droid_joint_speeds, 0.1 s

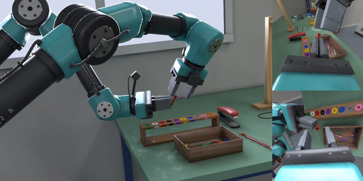R joints -17 57 49 11 84 120, 746 -25 1036, -21 46 -86, 94 -14 -31, 44. L joints -17 48 115 -13 -63 154, 720 11 997, 87 -50 2, -48 -85 -22, 3. Camera 212 -814 1286, 42 87 -24, 89 -45 -9

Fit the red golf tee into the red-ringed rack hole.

[-0.01, 0.00, 0.18, 0.01, -0.18, -0.03, 0.53, 0.00, 0.00, 0.00, 0.00, 0.00, 0.00, 1.00]
